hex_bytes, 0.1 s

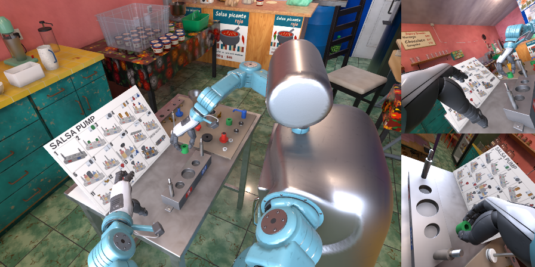R -82 638 697, 0 100 1, -99 0 -17, 23, tips 15 28 124, 22 66 125, 4 67 125. L -197 555 416, 9 77 64, 40 56 -73, 96, tips 15 12 123, 21 -106 124, 4 -106 125. Base. Camera 730, -2 63 77, 100 3 0

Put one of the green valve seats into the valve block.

92B83A7DB81081486CE9A800800800800800800800800800800800800800800800000800800800800800800800800800800800800
